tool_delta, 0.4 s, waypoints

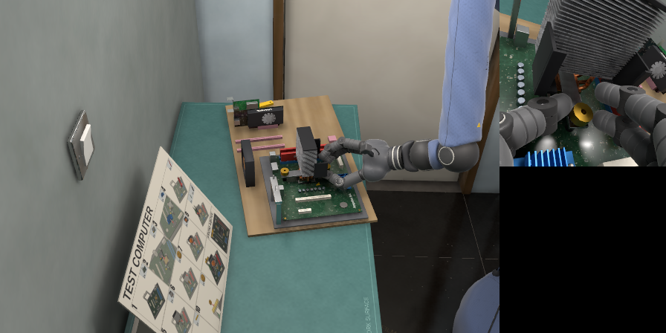R 174 1074 1196, -84 42 35, 17 -41 90, 21, tips 0 -22 176, 15 21 178, -15 21 178. Base. Camera 1939, -2 67 74, 100 3 0

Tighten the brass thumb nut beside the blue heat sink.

R499502500522511488500t500500500i500500500m500500500 B500500500
